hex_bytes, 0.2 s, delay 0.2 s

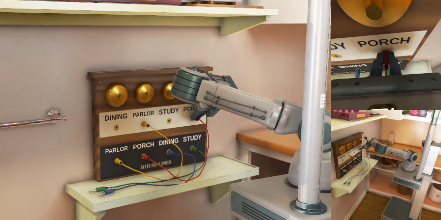R 122 348 1853, -44 61 66, 83 0 55, 13. Base. Camera 551, 0 17 99, 100 0 0

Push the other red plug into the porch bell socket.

800800800800800800B0A7FC8007FF
